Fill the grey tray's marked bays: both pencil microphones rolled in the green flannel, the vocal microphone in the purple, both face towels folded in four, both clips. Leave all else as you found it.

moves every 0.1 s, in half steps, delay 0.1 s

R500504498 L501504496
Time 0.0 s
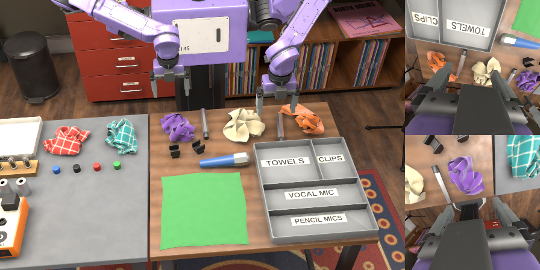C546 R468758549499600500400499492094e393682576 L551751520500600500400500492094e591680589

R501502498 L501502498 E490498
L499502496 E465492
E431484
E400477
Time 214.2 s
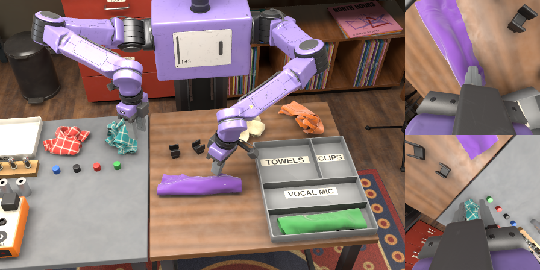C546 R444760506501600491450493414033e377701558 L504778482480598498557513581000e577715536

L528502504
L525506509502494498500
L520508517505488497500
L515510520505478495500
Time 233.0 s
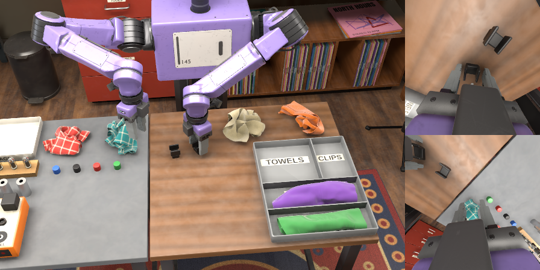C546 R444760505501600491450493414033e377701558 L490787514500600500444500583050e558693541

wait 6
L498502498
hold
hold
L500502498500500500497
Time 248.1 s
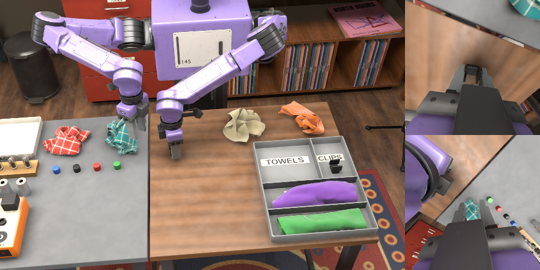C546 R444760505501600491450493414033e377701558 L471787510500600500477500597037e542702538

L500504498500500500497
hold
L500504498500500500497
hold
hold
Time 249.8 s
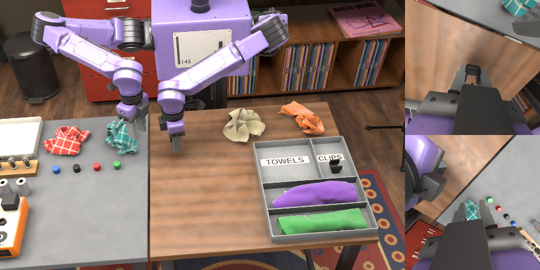C546 R444760505501600491450493414033e377701558 L473778510500600500477500597032e546696540

L563472496502502500500
L579478497500502500500
L595482497e592470525
L610482495500504500500
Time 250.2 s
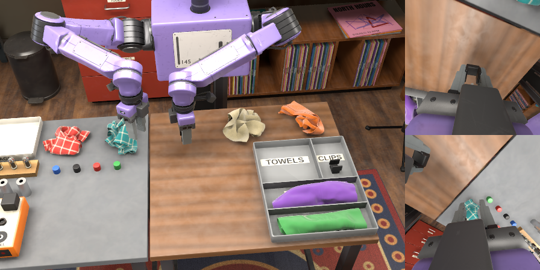C546 R444760505501600491450493414033e377701558 L481770510500600500478500598032e556692542

L620486494
L628488493
L632490494502502498500e612490550
L634492494502502498500e612500553
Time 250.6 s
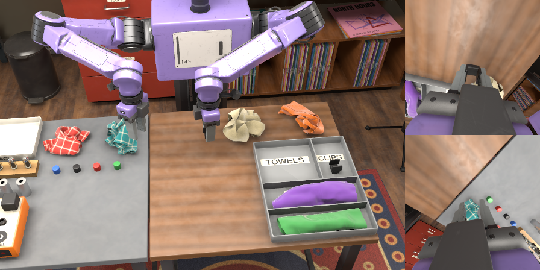C546 R444760505501600491450493414033e377701558 L502767509499600499480501598032e573689547

L634494494502504498500e609506557
L632498496e603510562
L628500495500504498500e596514563
L622502496e588518564
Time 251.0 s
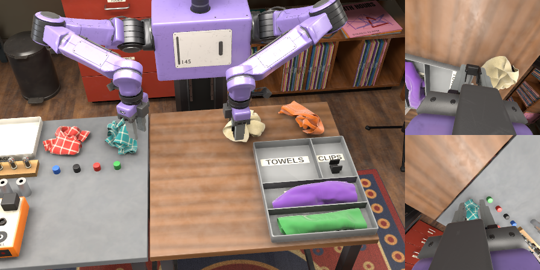C546 R444760505501600491450493414033e377701558 L525765509499600500482500598032e591691554

L622504494500504498500e584524568
L626506495e579530571
L630508493500504498500e579536575
L636510494502506498500e574542577
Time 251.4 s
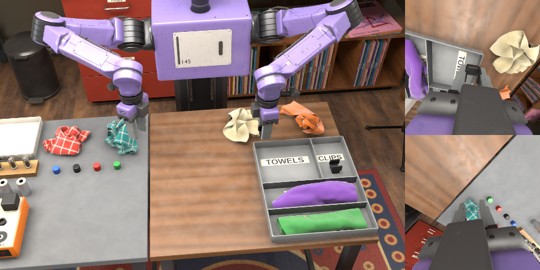C546 R444760506501600491450493414033e377701558 L545765509499600499484501599032e605696564

L638510494e568546576
L638512494500506498500
L632516496500504498500
L624518495500504498500
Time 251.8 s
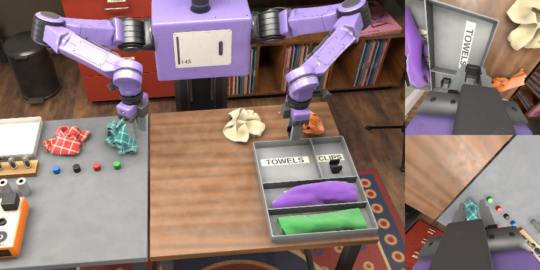C546 R444760505501600491450493414033e377701558 L568766508499600500486500599032e616704574

L614520495
L600520495500504498500
L579522495
L561526494
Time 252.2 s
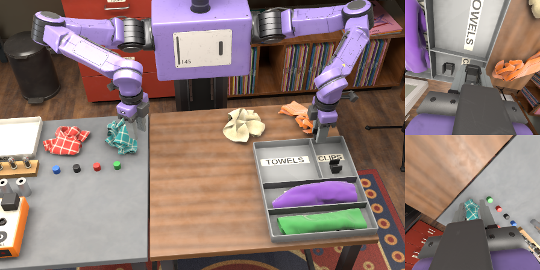C546 R444760506501600491450493414033e377701558 L585768508499600500488500599032e621710582

L543548496
L529568496
L517582496
L511578495e512534516
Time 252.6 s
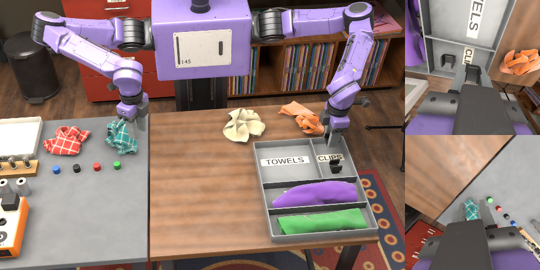C546 R444760506501600491450493414033e377701558 L596775508500600500490500599032e623714584

L506556497
hold
hold
hold
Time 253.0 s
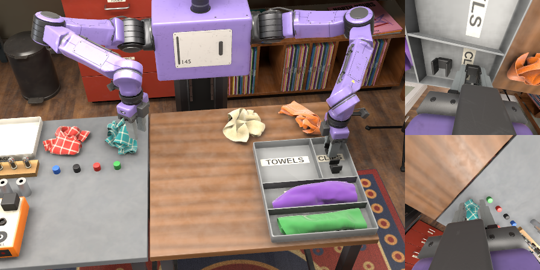C546 R444760505501600491450493414033e377701558 L597785508500600500490500599032e624718584

hold
L501506496
L501508496
L501510496
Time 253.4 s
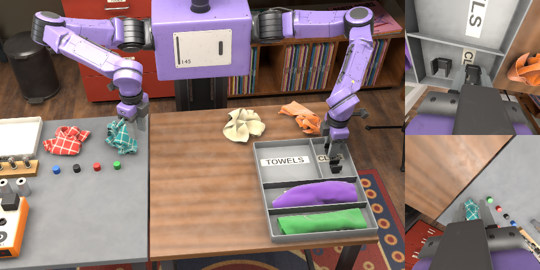C546 R444760505501600491450493414033e377701558 L597785508500600499490501599032e624718584

L500508498502500500514
L500508498
hold
hold
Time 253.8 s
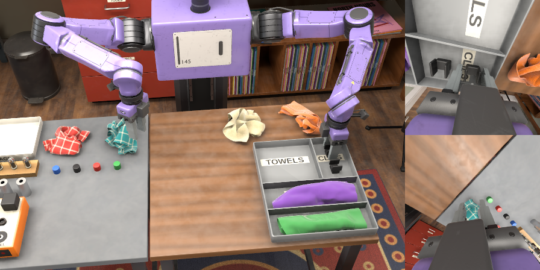C546 R444760505501600491450493414033e377701558 L597786508500600500490500599046e624718583

hold
L501502496
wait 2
L501484496
L501462496
L499440496
L496430497500500500500
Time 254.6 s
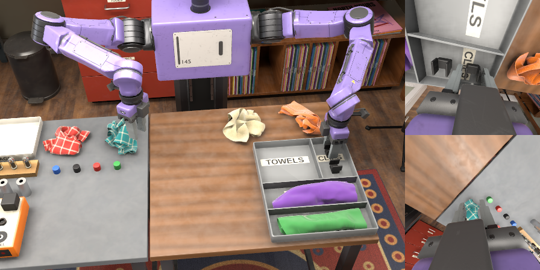C546 R444760505501600491450493414033e377701558 L597783507500600500490500599046e624717583

L482430502500496500500
L467436504500492500500
L457448506500490500500
L459462507500490500500
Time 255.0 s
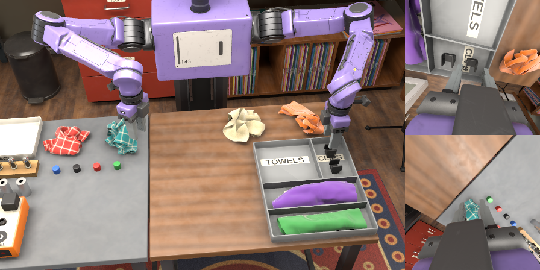C546 R444760505501600491450493414033e377701558 L595771508500600499488501599046e623713584

L471478504
hold
L496500497
hold
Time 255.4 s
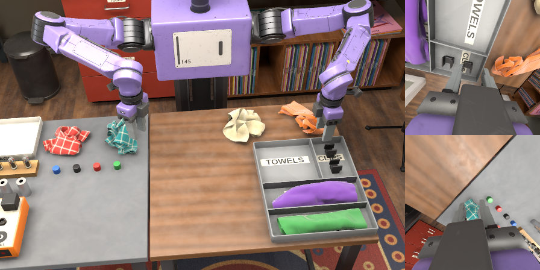C546 R444760506501600491450493414033e377701558 L589766509500600499483501599046e622711584

hold
R510504499500500500503 L499502496
R522504501500498500500 L499500496502498500500
R542504504502496500500 L497496495
R560504506504494501500 L496492497
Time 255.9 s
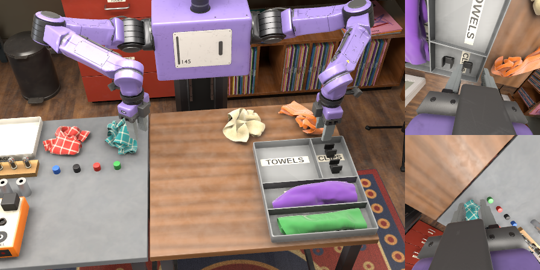C546 R445760506501600491450493414036e378700557 L589766509500600499483501599046e622710584

R579504511504492501500 L494488497500496500500
R593504515504490501500e555466465 L492484497
R609504517504488501500 L490482499500494500500
R617506518504486501503 L488480498
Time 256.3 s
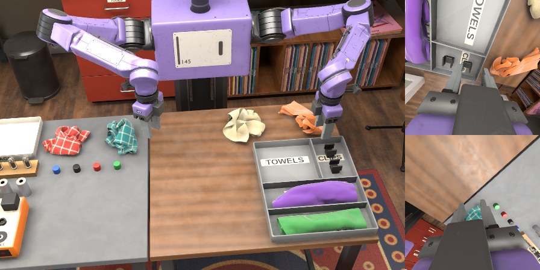C546 R457760508500600493454494412036e386695551 L588763509500600500481500598046e621709584

R625508519504484501500 L488480498502494500500
R627508519506482499500e594472458 L490478499502494500500
R626506521506482499500e596480463 L490480499502494502500e504500513
R622508521506482499500e595488466 L490480499500494500500
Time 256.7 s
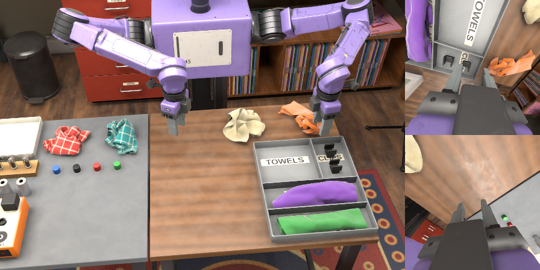C546 R475761511500600495460495408039e402689542 L586760510500600500479500598046e620707583

R614508522506482501500e592490474 L488482498500494500500
R606510518506480501503e588496480 L490482499500494500500
R600514520504478499500e583500483 L490482501502494500500
R596522519502474498500e579506484 L490484501502492500500
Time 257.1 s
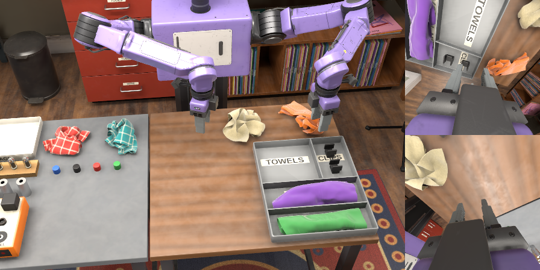C546 R497762515499600499472499404042e419689536 L584756510500600500475500597046e620706583

R596532521500468498500e579512484 L490484503500492500500
R596540521500464498500e581520485 L489486505500492500500
R590544520500464498500e579526486 L491486505500492500500
R582544517498466498503e572526492 L493488505500492500500
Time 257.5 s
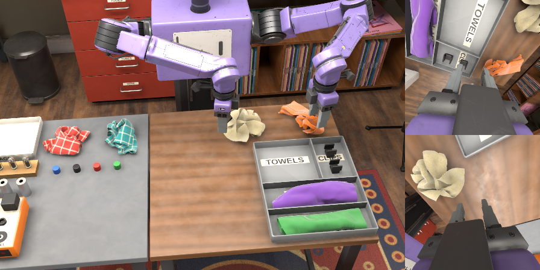C546 R513766519499600501489501401042e434692532 L582752511500600500471500596046e619704583

R565538513498472500500e555520495 L494490503502492500500
R545528508498478500500 L494494501
R526518503
R512510500500494498500
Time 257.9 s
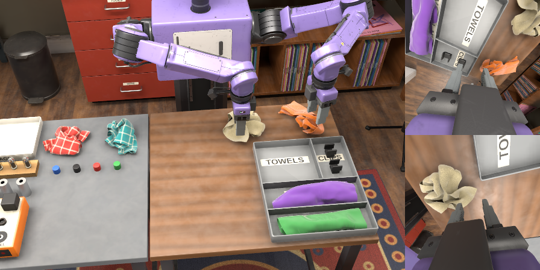C546 R525773522499600500506500400045e445698530 L581750512500600501466499594046e619703584

hold
hold
hold
hold
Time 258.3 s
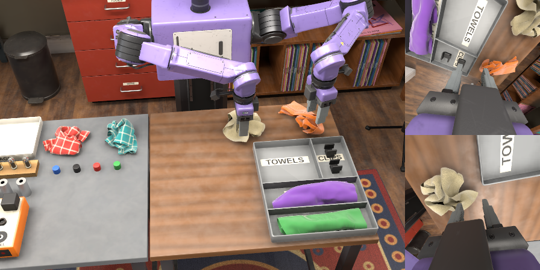C546 R527774522500600500509500400045e446699529 L581750512500600501466499594046e619702584

hold
R500502498500498500500
R500504498500494500500
R500504498500488500500
R501504496500482500497
R503504496500476500500
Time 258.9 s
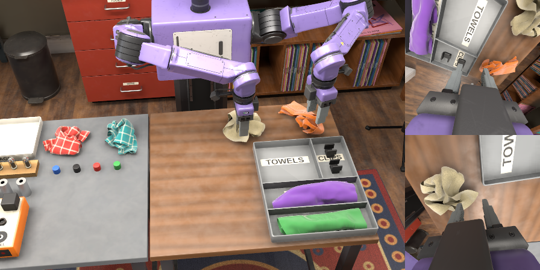C546 R527774523500600500512500401045e446699529 L581750512500600501466499594046e619702584

R503506496500470500500
R505508497500466500500
R503508496500462500497
R503508496500458500500e497514494
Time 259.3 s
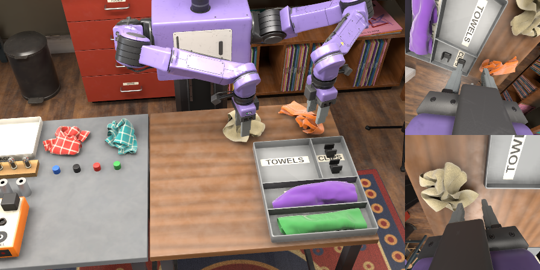C546 R527774522500600500527500404042e446701528 L581750512500600501466499594046e619702584

R503508496500456500500
R505510497500454500500
R505510497500454500497
R502512498500452500500
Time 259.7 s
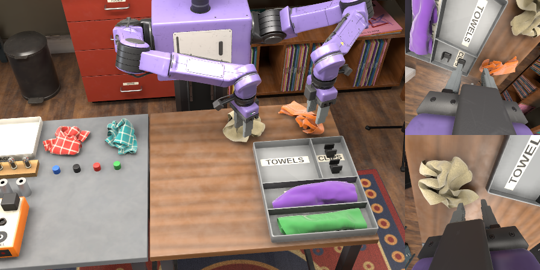C546 R527775522500600500550500414039e445705527 L581750512500600501466499594046e619702584

R502512498500452500500e497516494
R502512498500454500500e497516494
R503512496500456500500e497516494
R503512496500460500500e497512495
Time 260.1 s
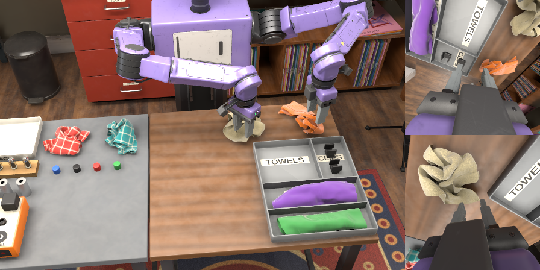C546 R528777522500600500575500433036e445709525 L581750512500600501466499594046e619702584

R503516496500462500497e497512495
R502520498500464500500e497514495
R500526498500466500500
R500534498500466500500
